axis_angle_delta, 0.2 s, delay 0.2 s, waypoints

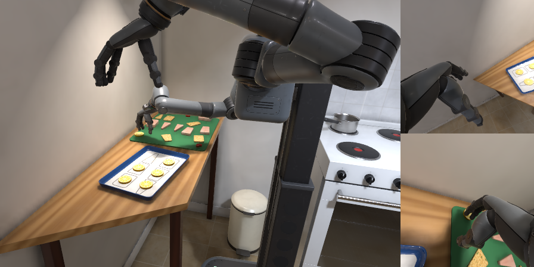R 557 -259 73, -1 1 -100, 84 -55 -2, 55, tips 16 11 124, 27 82 125, 6 82 124, -13 40 66. L 360 365 464, -1 0 -100, -100 0 1, 96, tips 17 13 122, 29 -106 123, 6 -107 125, -18 -107 121. Base. Camera 127 940 603, 12 -91 -40, -99 -15 5

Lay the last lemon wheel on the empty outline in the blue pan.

right position: 3.5 -3.9 0.1; rotation: -0.04 -0.06 -1.00 6.3; gripper: 5.5; thumb: 0.0 0.1 0.0; index: 0.0 0.1 0.0; middle: 0.0 0.0 0.0; ring: 0.0 0.0 0.0
left position: 0.0 -0.1 0.0; rotation: -0.37 -0.90 0.22 0.4
base: 0.0 0.0 0.0
